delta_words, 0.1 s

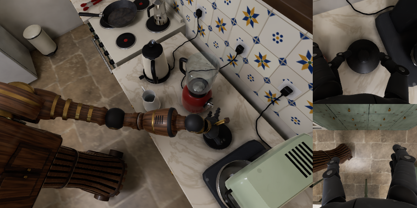R -390 532 -407, 36 90 25, 58 -1 -82, 126, tips 0 -75 145, 23 74 147, 0 74 147, -23 74 147. L 199 851 222, 59 80 6, 10 0 -100, 66, tips 0 42 145, 23 -103 129, 0 -41 146, -23 -101 130. Camera 968, -12 91 41, 99 13 0

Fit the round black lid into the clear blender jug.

R right 1 down 1 near 1 L left 2 down 32t500500500i500500500m500500500r500498498
